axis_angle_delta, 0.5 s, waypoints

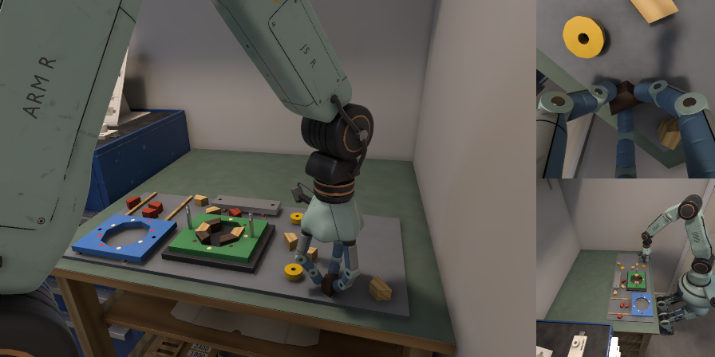R 321 -214 36, -1 1 -100, 30 -95 -1, 21, tips 0 -18 147, 15 9 147, -17 10 147. Base. Camera -138 -256 417, 87 27 -41, 28 -96 -4

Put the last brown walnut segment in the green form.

position: 0.1 0.2 2.5; rotation: 0.00 0.01 1.00 0.5; gripper: 0.4; thumb: 0.0 0.3 -0.2; index: -0.4 -0.2 -0.3; middle: 0.4 -0.4 -0.3
base: 0.0 0.0 0.0
